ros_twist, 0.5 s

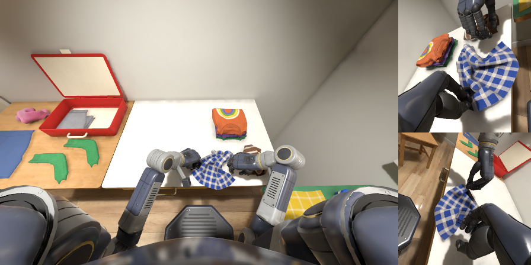R 310 -172 832, 1 2 -100, 31 95 3, 21, tips 15 29 124, 21 65 125, 4 65 125, -12 65 122, -27 67 109. L 343 30 814, 0 0 -100, -64 77 0, 0, tips 14 -43 124, 22 -49 125, 8 -51 127, -12 -47 121, -28 -49 109. Base. Head 0 54. Camera 104 0 1430, 58 0 -81, 0 -100 0

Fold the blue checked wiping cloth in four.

right_twist: {linear: {x: -0.017, y: 0.021, z: -0.026}, angular: {x: -0.04, y: 0.01, z: -0.03}}
right_gripper: {position: 0.021}
right_thumb: {thumb_x: 0.000, thumb_y: 0.000, thumb_z: 0.000}
right_index: {index_x: 0.000, index_y: 0.000, index_z: 0.000}
right_middle: {middle_x: 0.000, middle_y: 0.000, middle_z: 0.000}
right_ring: {ring_x: 0.000, ring_y: 0.000, ring_z: 0.000}
right_little: {little_x: 0.000, little_y: 0.000, little_z: 0.000}
left_twist: {linear: {x: 0.000, y: 0.001, z: 0.000}, angular: {x: 0.00, y: 0.00, z: 0.00}}
left_gripper: {position: 0.000}
left_thumb: {thumb_x: 0.000, thumb_y: 0.000, thumb_z: 0.000}
left_index: {index_x: 0.000, index_y: 0.000, index_z: 0.000}
left_middle: {middle_x: 0.000, middle_y: 0.000, middle_z: 0.000}
left_ring: {ring_x: 0.000, ring_y: 0.000, ring_z: 0.000}
left_little: {little_x: 0.000, little_y: 0.000, little_z: 0.000}
cmd_vel: {linear: {x: 0.000, y: 0.000}, angular: {z: 0.000}}
head: {pan: 0.00, tilt: 0.00}
